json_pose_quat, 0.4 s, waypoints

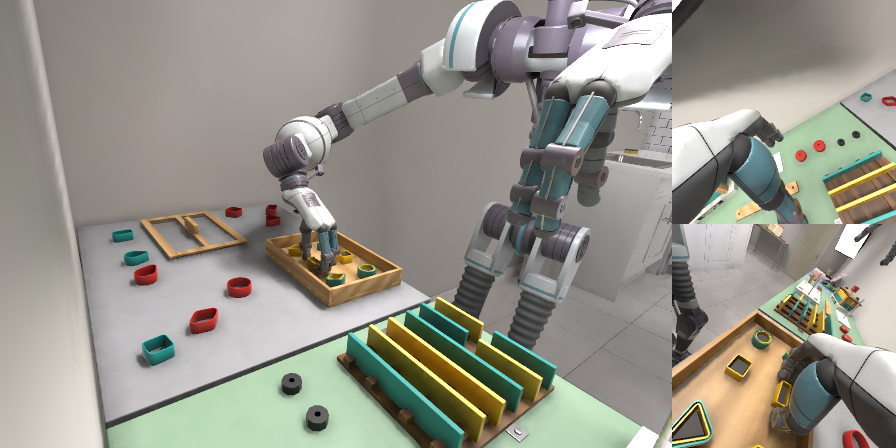R 510 -226 37, 0 -2 -100, 4 100 -2, 49, tips 21 23 153, 34 92 155, 9 92 155. L 598 280 333, 0 0 -100, -100 0 0, 119, tips 22 14 152, 30 -130 154, 6 -130 154. Base. Camera 991 404 416, -61 -72 -34, -78 63 7
{"right": {"position": [0.510, -0.226, 0.037], "rotation": [0.000, 0.020, 1.000, -0.008], "gripper": 0.049, "thumb": [0.021, 0.023, 0.153], "index": [0.034, 0.092, 0.155], "middle": [0.009, 0.092, 0.155]}, "left": {"position": [0.598, 0.280, 0.333], "rotation": [0.000, 0.707, -0.707, 0.000], "gripper": 0.119, "thumb": [0.022, 0.014, 0.152], "index": [0.030, -0.130, 0.154], "middle": [0.006, -0.130, 0.154]}, "base": [0.000, 0.000, 0.000]}

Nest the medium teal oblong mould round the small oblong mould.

{"right": {"position": [0.510, -0.227, 0.052], "rotation": [0.002, 0.022, 1.000, -0.006], "thumb": [0.021, 0.024, 0.153], "middle": [0.009, 0.093, 0.155]}}
